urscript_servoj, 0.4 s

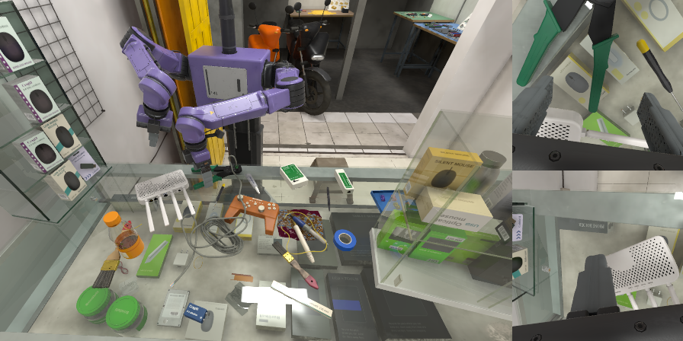R joints 126 4 54 65 -18 -121 63, 563 -101 1165, -1 -39 -92, -41 84 -35, 0. L joints 101 19 78 75 -45 -103 41, 565 57 1052, 0 0 -100, 71 70 -1, 94. Torso joints 816. Base. Camera 1098 389 1608, -72 -19 -67, -25 97 -1
servoj([2.1983, 0.0756, 0.9438, 1.1421, -0.3132, -2.1071, 1.0918]) # right
rq_move(255) # right
servoj([1.7690, 0.3323, 1.3686, 1.3123, -0.7885, -1.7954, 0.7177]) # left
rq_move(1) # left
set_torso([0.816])
set_base([0.000, 0.000, 0.0000])

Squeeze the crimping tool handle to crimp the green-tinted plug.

servoj([2.1990, 0.0758, 0.9439, 1.1429, -0.3127, -2.1073, 1.0923]) # right
servoj([1.7064, 0.3324, 1.3582, 1.3269, -0.8781, -1.7235, 0.7094]) # left
rq_move(168) # left
set_base([0.000, 0.000, 0.0002])
